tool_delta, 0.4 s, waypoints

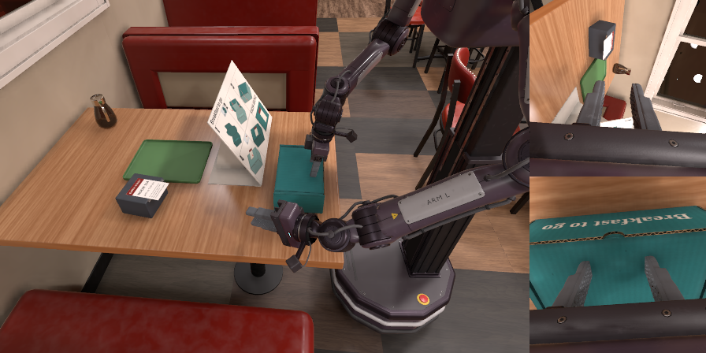R 129 738 808, -14 99 1, -10 0 -99, 60. L -51 623 508, -85 24 46, -26 -97 4, 28. Base. Camera 835, -3 69 72, 100 4 0

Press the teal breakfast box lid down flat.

R500500500 L527510509500500500500 B500500500
